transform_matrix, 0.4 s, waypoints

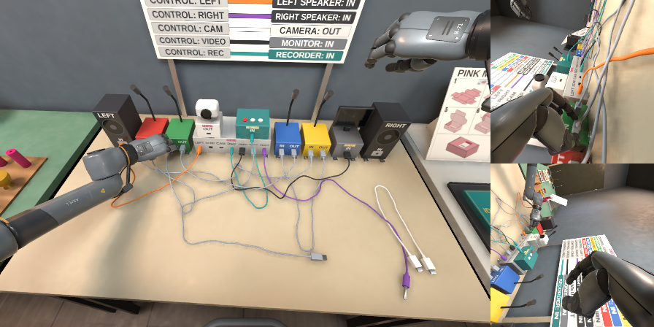R 554 -268 394, 73 -2 -69, 27 93 26, 11, tips 16 27 123, 25 65 125, 6 44 74, -13 41 67. L 666 265 39, 74 -11 -67, -21 90 -38, 9, tips 12 -28 123, 25 -64 124, 6 -44 67, -13 -42 59. Base. Head 0 50. Camera 127 0 600, 64 0 -77, 0 -100 0
right matrix: -0.631 0.270 0.727 0.554 0.375 0.927 -0.018 -0.268 -0.679 0.261 -0.686 0.394; gripper: 0.011; thumb: 0.016 0.027 0.123; index: 0.025 0.065 0.125; middle: 0.006 0.044 0.074; ring: -0.013 0.041 0.067
left matrix: -0.643 -0.209 0.737 0.666 -0.421 0.900 -0.113 0.265 -0.639 -0.383 -0.667 0.039; gripper: 0.009; thumb: 0.012 -0.028 0.123; index: 0.025 -0.064 0.124; middle: 0.006 -0.044 0.067; ring: -0.013 -0.042 0.059
base: 0.000 0.000 0.000
head: -0.001 0.874

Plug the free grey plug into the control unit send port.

right matrix: -0.630 0.275 0.726 0.554 0.384 0.923 -0.016 -0.268 -0.675 0.269 -0.687 0.394; thumb: 0.017 0.027 0.123; ring: -0.013 0.041 0.066
left matrix: -0.644 -0.208 0.736 0.657 -0.421 0.900 -0.114 0.266 -0.639 -0.384 -0.667 0.052; gripper: 0.011; thumb: 0.016 -0.027 0.123; index: 0.025 -0.066 0.125; middle: 0.006 -0.044 0.074; ring: -0.013 -0.040 0.066
base: 0.000 0.000 -0.001
head: 0.001 0.870
